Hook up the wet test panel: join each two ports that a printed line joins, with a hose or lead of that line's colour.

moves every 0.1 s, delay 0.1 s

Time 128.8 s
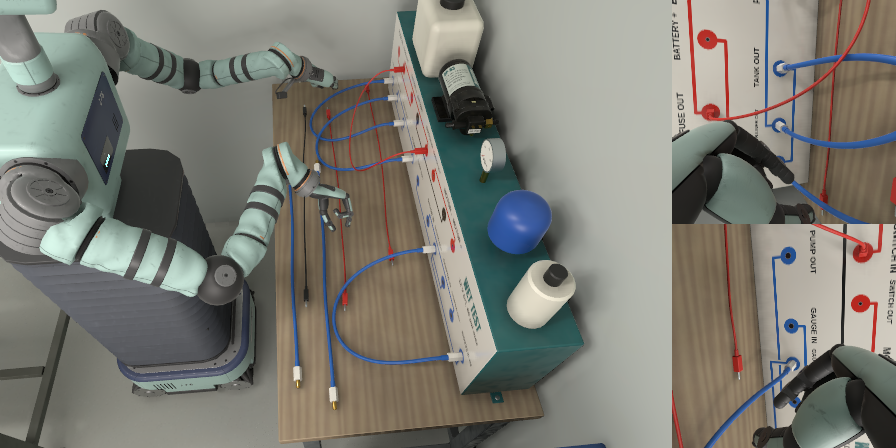C556 R504725398518579441597496524012t513522605i513557606m505536562e446692348 L496725521512579560401504514012t513478604i513443605m505464562e399710513

R504533492500516499500 L502533507500483499500
R504535492500515499500 L502534505500485499500
R502521495500509499500 L501522502501491499500
R500505499 L499506500
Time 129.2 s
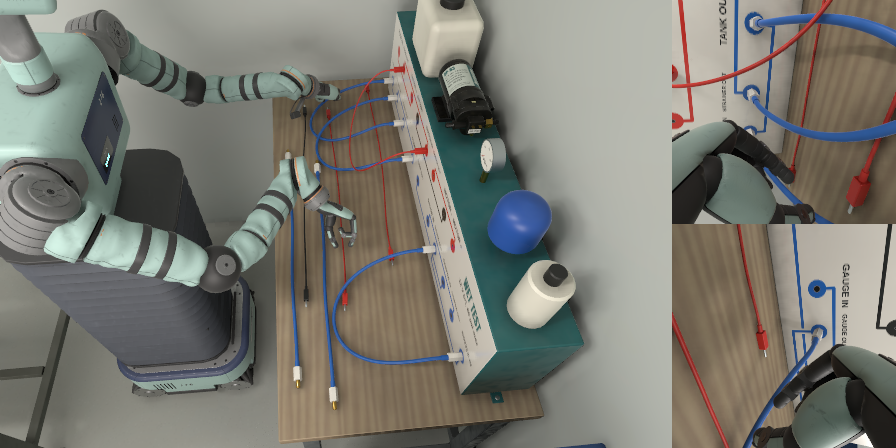C556 R506739395506578438600495503012t513522605i513557606m505536562e443696356 L496739524499579562400505493012t513478604i513443605m505464562e401713506

hold
R498498499 L498497499500500500500
L499498499
L500501499
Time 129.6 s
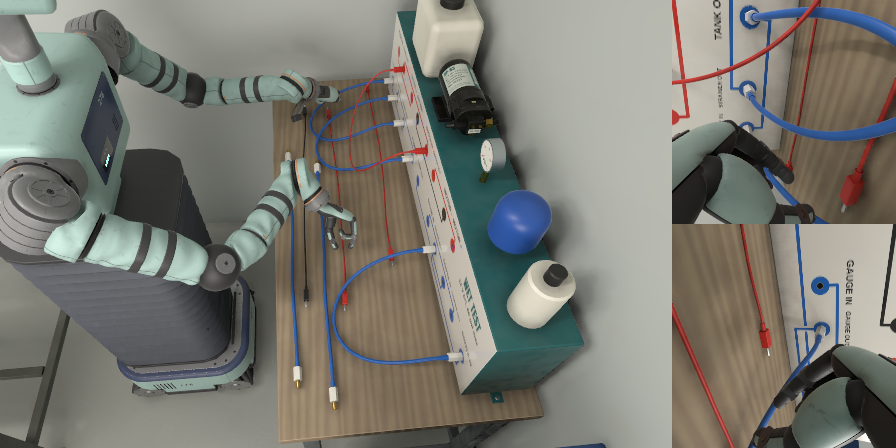C556 R505739395506578438600495504012t513522605i513557606m505536562e443696356 L496739524499579562400505492012t513478604i513443605m505464562e401713506

L500511500500499500500
L500522501500498500500
L499523501
L499518500500499500500
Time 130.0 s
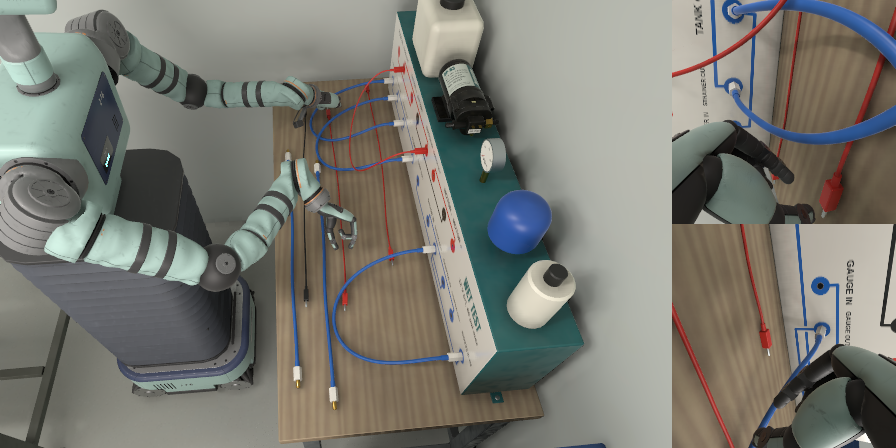C556 R505739395506578438600495504012t513522605i513557606m505536562e443696356 L496747525498579562401505490012t513478604i513443605m505464562e401714505

L499513499
L499510499
L499505499
L499500499
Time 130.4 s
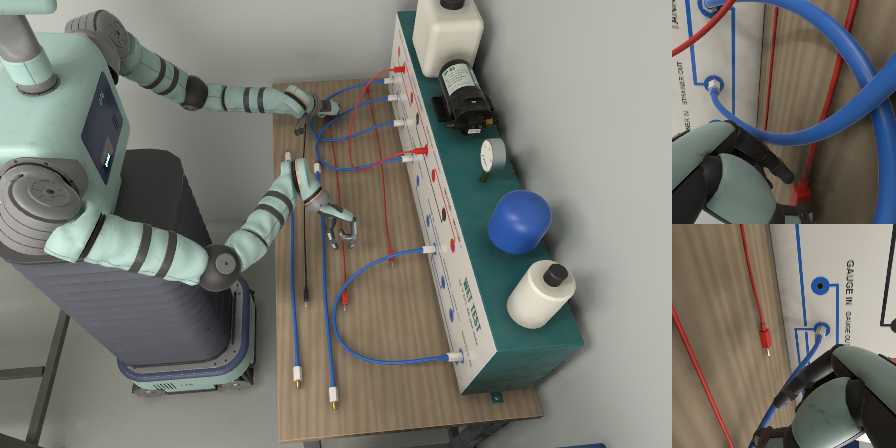C556 R505739395506578438600495504012t513522605i513557606m505536562e443696356 L496752525497579562401505490012t513478604i513443605m505464562e401714504

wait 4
L499499500
hold
hold
Lt501498500i500502500
Lt501496500i500505500
hold
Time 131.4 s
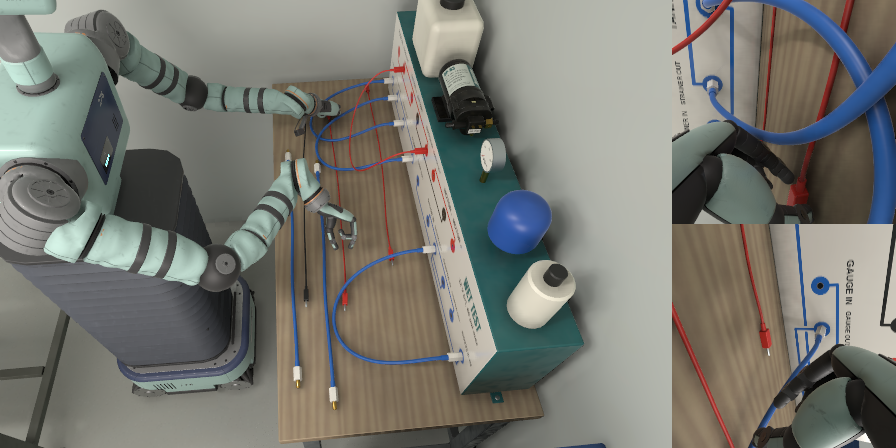C556 R505739395506578438600495504012t513522605i513557606m505536562e443696356 L496752525497579562401505490010t512477604i513445605m505464562e401714504

Lt500496500i500505500
Lt500496500i500505500
Lt501496500i501505500
Lt501496500i501505500
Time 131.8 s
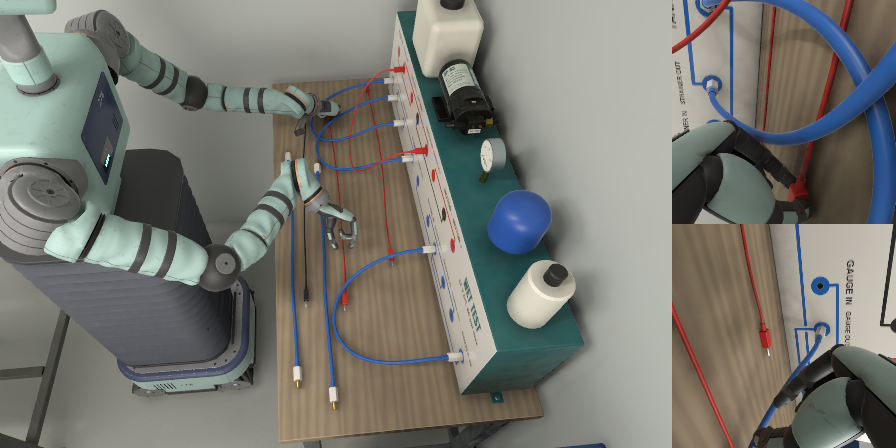C556 R505739395506578438600495504012t513522605i513557606m505536562e443696356 L496753525497579562401505490004t512473604i513450606m505464562e401714504

Lt501499500i500502500
Lt502495499i501506498
Lt502490497i502511496m500500497
L500498498t501492498i501508497
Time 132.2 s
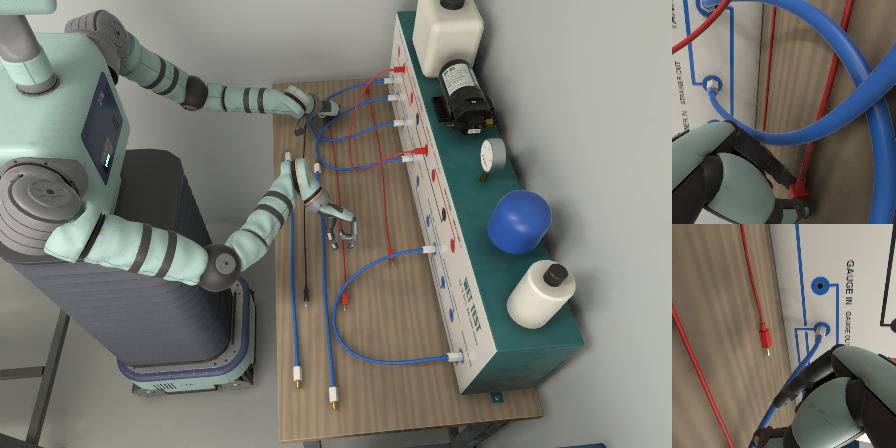C556 R505739395506578438600495504012t513522605i513557606m505536562e443696356 L496752525497579562401505490002t512473605i514452606m505464562e401714504

L500495495t501493498i500506498
L500492491m500500497
L499490489i501506498
L499488489m500500497
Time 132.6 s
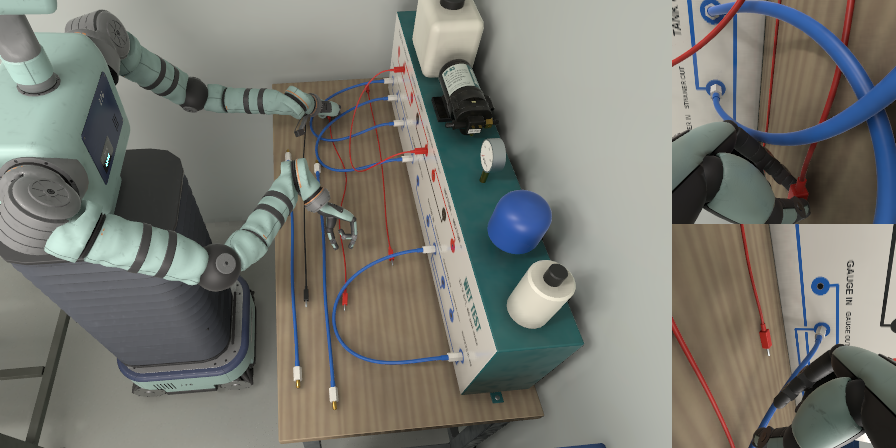C556 R506739395506578438600495504012t513522605i513557606m505536562e443696356 L497750522498579562401505490002t512473604i513452605m505463558e401715502

L499486491
L498482492
L497473493
L495465494
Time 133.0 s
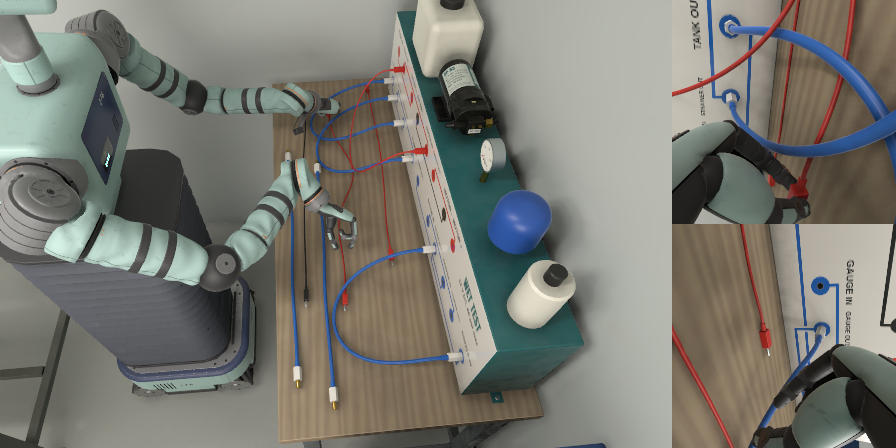C556 R505739395506578438600495504012t513522605i513557606m505536562e443696356 L496744518498579562401505490002t512473604i513452605m505463556e401716501

L494462495i501507498e504498500
L494464496t501492498i501508497m500499499
L497477498t502491498i502510497m500499498
Lt502489497i502511496
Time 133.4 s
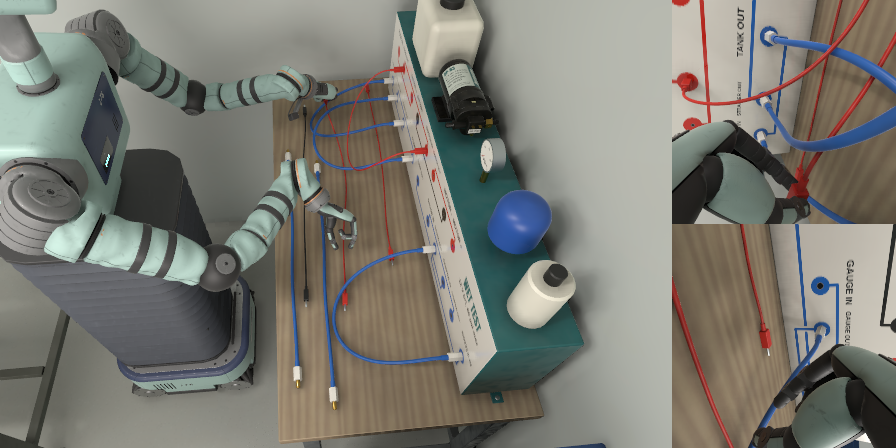C556 R505739395506578438600495504012t513522605i513557606m505536562e443696356 L494729517498579562401505490002t512472604i513453605m505463555e403715500

L499498499t502488497i502512496m500500498
Lt501487496i502513495m500500498
hold
L499499504
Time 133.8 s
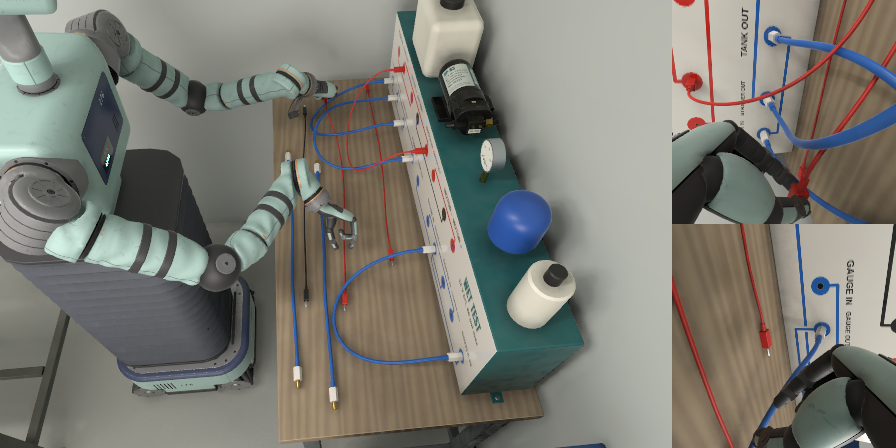C556 R505739395506578438600495504012t513522605i513557606m505536562e443696356 L494729517497579562401505490002t512472605i514453606m505462553e403715500

L498501521
L496504538
L495506545
L495506546t502489497i502511496
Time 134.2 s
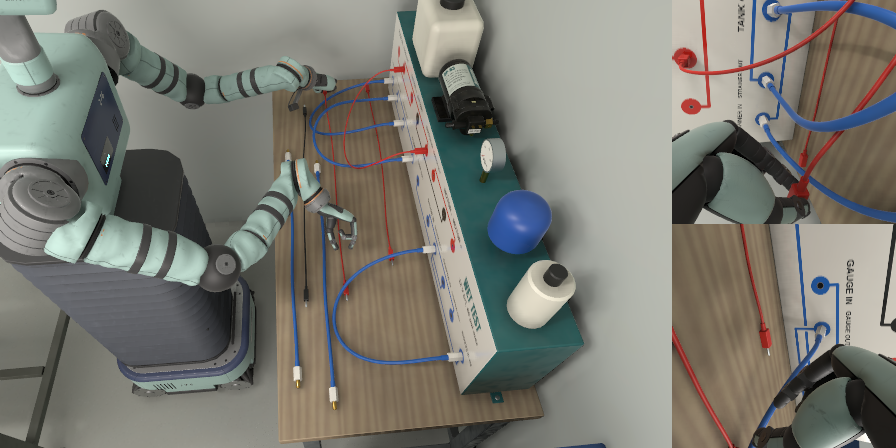C556 R505739395506578438600495504012t513522605i513557606m505536562e443696356 L493731529497579562401505490002t512472605i514453606m505462553e401714505

L495505545t501493498i501507498
R500498499500501500500 L496504540m500500501
L497501523t501492498i500508497
Lt501493498i500507497
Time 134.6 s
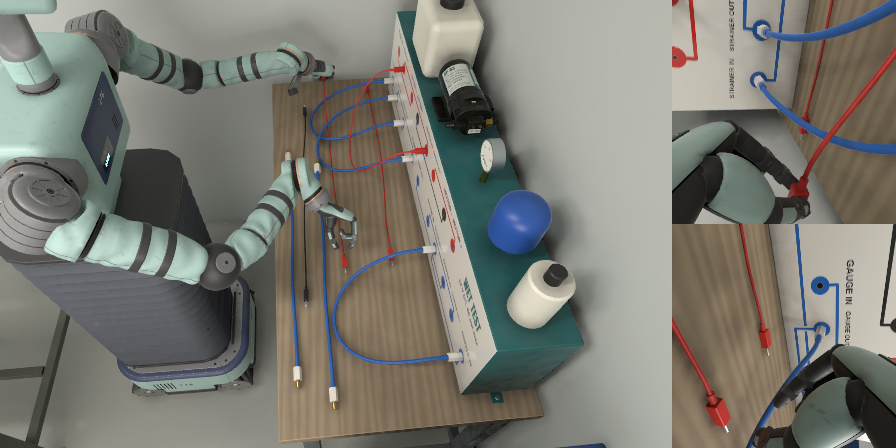C556 R506738395505578438600495503012t513522605i513557606m505536562e443696356 L492734548497579561401505490002t512472605i514452606m505462553e397709516

L499498499t501494498m500500501
hold
R499499499
R498508501501498499500 Li501506498m500500501
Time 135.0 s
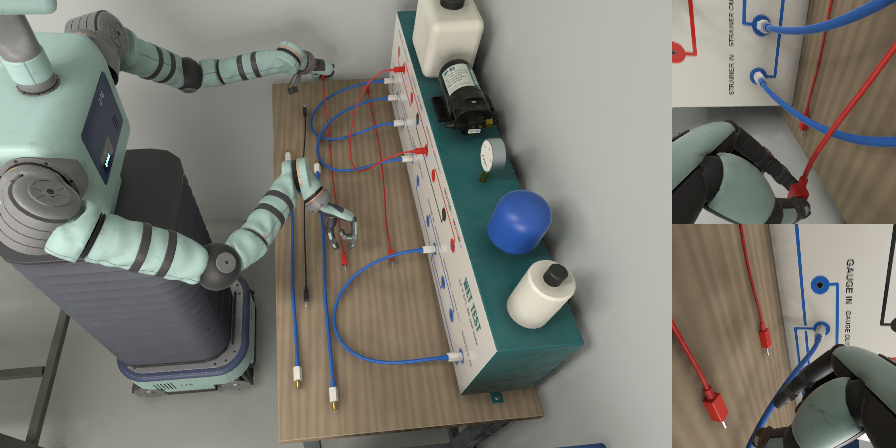C556 R506739395505578438600495503012t513522605i513557606m505536562e443696356 L492734548498579562401505490002t512473604i513452605m505462554e397709516

R497521503501495499500e500500499
R497524502500495500500e500499500
R498520501500496500500
R499515500
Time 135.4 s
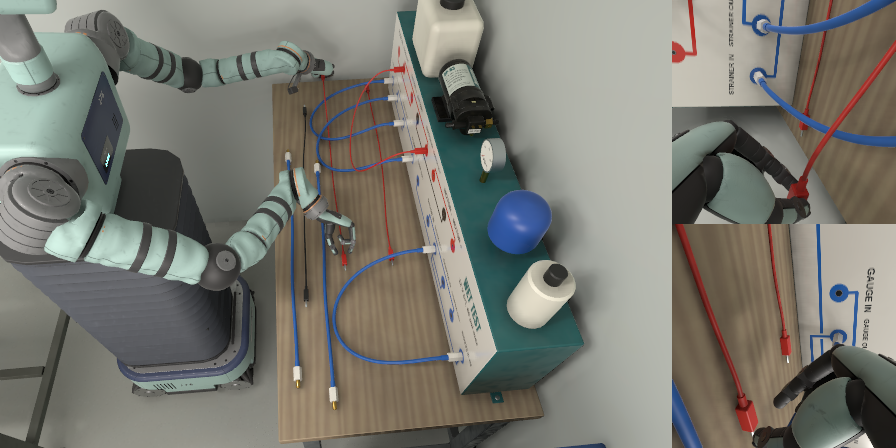C556 R505748396510578439599494509012t513522605i513557606m505536562e443697357 L492734548498579562401505490002t512473604i513452605m505462555e397709516

R499512500501499500500
R499507499
hold
hold
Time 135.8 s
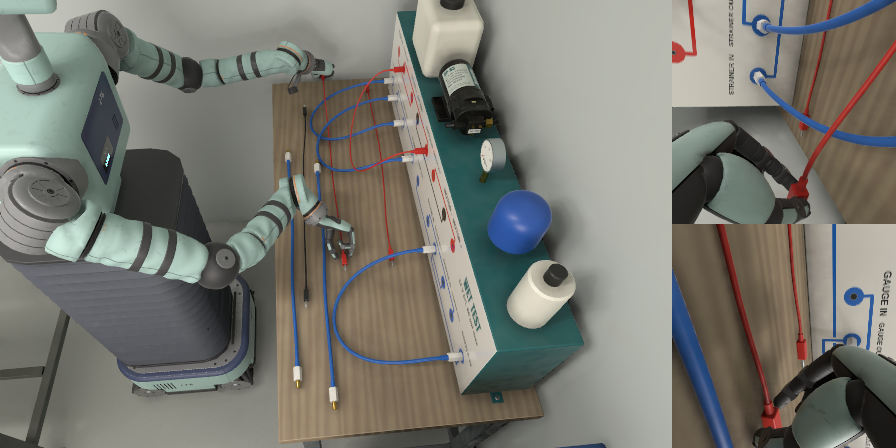C556 R505752397511579439599494510012t513522605i513557606m505536562e442697358 L492734548498579562401505490002t512473604i513452605m505462555e397709516

Rt500505500i500495500
R499499499t500506500i500494500
Rt500506500i500494500
R499499499t501506500i501494500
Rt501506500i501494500
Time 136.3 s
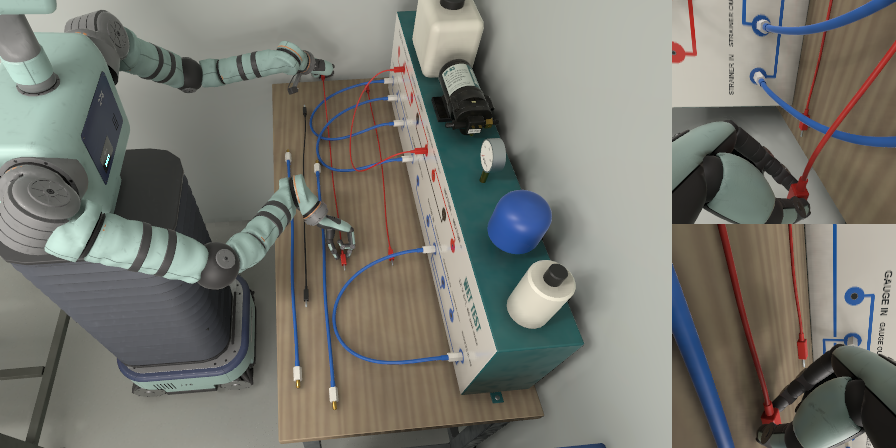C556 R505752397511579439599495510005t512527605i513552606m505536563e442697358 L492734548498579562401505490002t512473604i513452605m505462555e397709516

Rt501503499i501497499
Rt501506498i501494498m500500499
Rt501509496i501490496m500500497
R499497499t501507498i501493498
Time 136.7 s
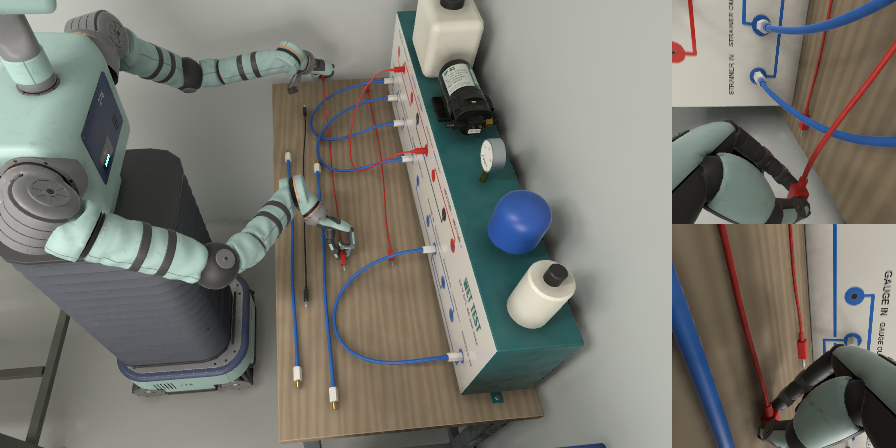C556 R505752396511579439599494510001t512529605i513549606m505537562e442698357 L492734548498579562401505490002t512473604i513452605m505462555e397709516

R498491500t501506498i501494498m500500497
R495482501m500500497
R491473502
R490471502t501507498i501493498m500500497
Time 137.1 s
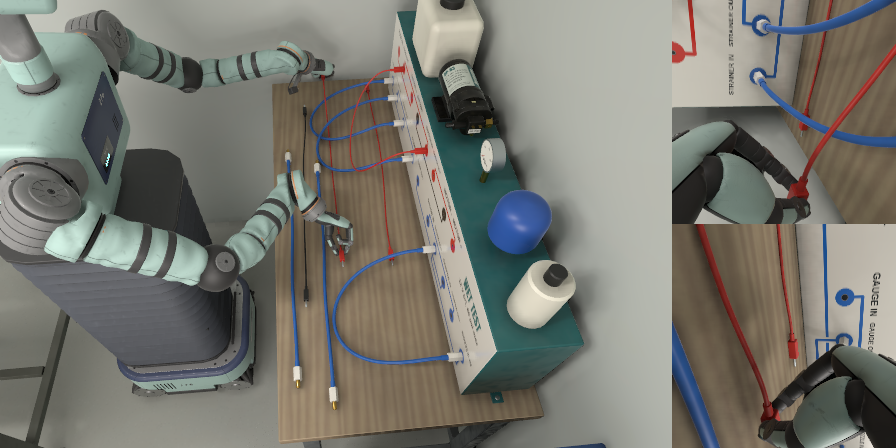C556 R503745397511579440599494510002t512529604i514549606m505537558e442698355 L492734548498579562401505490002t512473604i513452605m505462555e397709516

R494482500t501508497i501492497
R498493499t501509497i501491497m500500497
Rt501507498i501493498
Rt501506499i501495499
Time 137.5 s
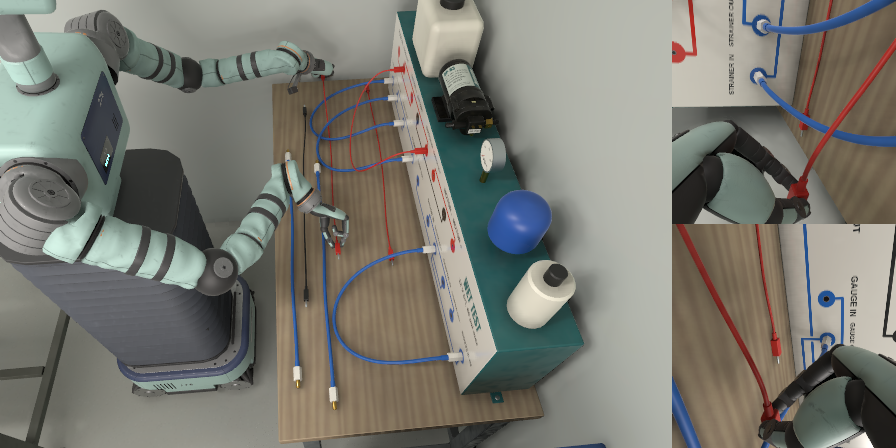C556 R502741398511579440599494510001t512529604i513549605m505537555e442698355 L492734548498579562401505490002t512473604i513452605m505462555e397709516

Ri501494498
R498498499
R486488501500496500500m500500501e500501491 L486492495500504501500e486499509
R470474503500490501500e495505481 L468485490501510502500
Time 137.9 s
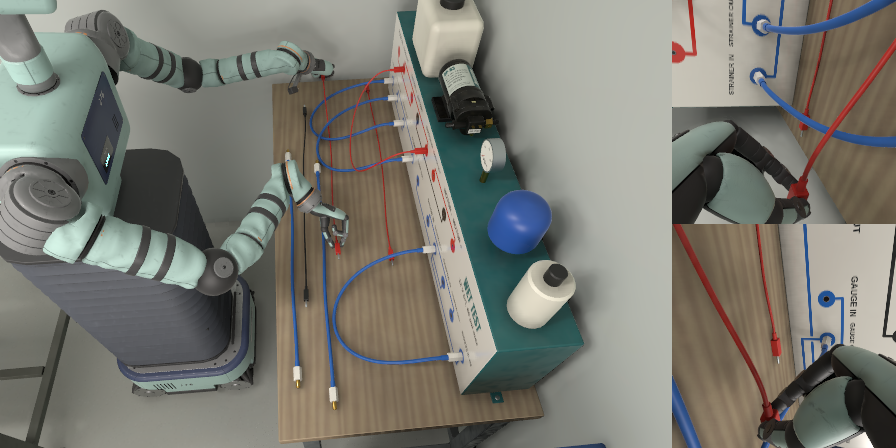C556 R500739398512579440599495513002t512528605i513549605m505537555e441699353 L490733547498579562400504492002t512473604i513452605m505462555e394709518

R463465504500487501500t501507498e492508481 L460479486501514502500t501492498i501507498
R464462506500486500500t501509497i501492497m500500499 L461476485501514502500t501491498i501508498
R475467510500485501500t501510497i501491497m500501498 L474477484501515502500t501490497i501510497m500500499
R488472514499485502500t502511496i502490496 L490478482501516503500t501490497i502512496m500500498
